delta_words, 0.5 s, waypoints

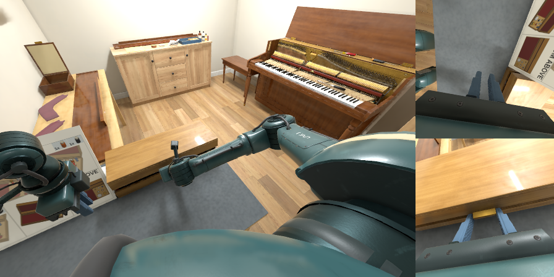R -143 524 374, -34 72 60, 87 0 49, 50. L -312 401 164, 0 100 0, -50 0 87, 16. Base. Camera 592, 0 69 72, 100 0 0

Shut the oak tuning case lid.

R left 4 down 12 near 4 ccw 1 close 7 L left 1 down 1 tipaway 0 B500500500
